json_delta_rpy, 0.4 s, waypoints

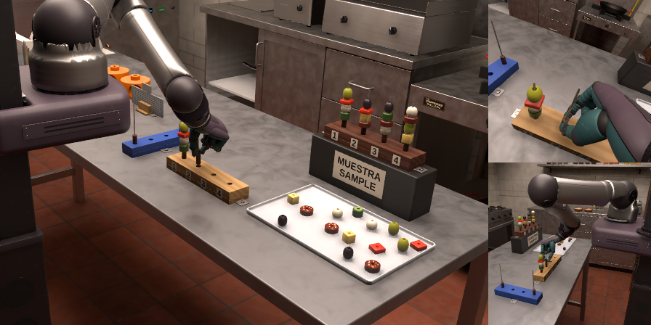R 394 78 75, -4 37 -93, 99 11 0, 1, tips 15 35 124, 16 57 126, 7 45 63, -10 42 56, -22 41 51. Base. Camera -319 -1090 657, 54 74 -41, 82 -57 5

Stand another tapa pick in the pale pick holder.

{"arm": {"position": {"x": 0.8, "y": -1.0, "z": -9.9}, "rotation": {"roll": 1.1, "pitch": 0.9, "yaw": 0.0}, "grip": 0.00, "thumb": {"thumb_x": 1.2, "thumb_y": 8.9, "thumb_z": -3.1}, "index": {"index_x": 1.2, "index_y": -8.1, "index_z": -3.1}, "middle": {"middle_x": 0.0, "middle_y": 0.0, "middle_z": -0.2}, "ring": {"ring_x": 0.0, "ring_y": 1.0, "ring_z": -1.0}, "little": {"little_x": 0.5, "little_y": -0.4, "little_z": 0.5}}, "base": {"forward": 0.0, "left": 0.1, "turn_left": 0.0}}
